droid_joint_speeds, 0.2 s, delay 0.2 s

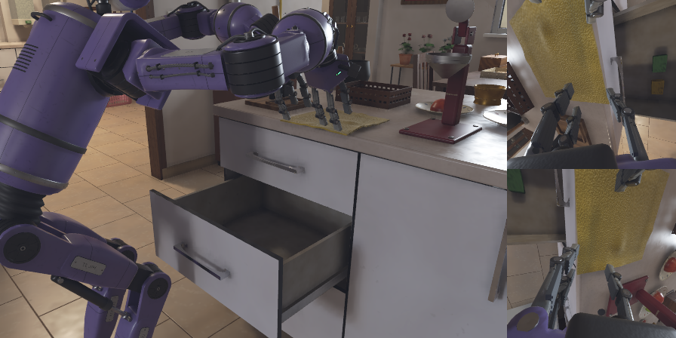R joints -3 95 47 112 86 -74 -55, 554 -450 962, 45 -1 -89, 88 -15 44, 58. L joints 139 12 -81 80 -104 90 -171, 550 -290 959, 47 0 -88, -88 0 -47, 60. Torso joints 319. Camera -383 -1092 1217, 65 68 -35, 72 -69 0

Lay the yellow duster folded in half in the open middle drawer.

[0.00, -0.03, 0.01, 0.00, 0.01, 0.00, -0.18, 0.55, 0.00, 0.00, 0.00, 0.00, 0.00, 0.00, 0.00, 0.53, 0.000]
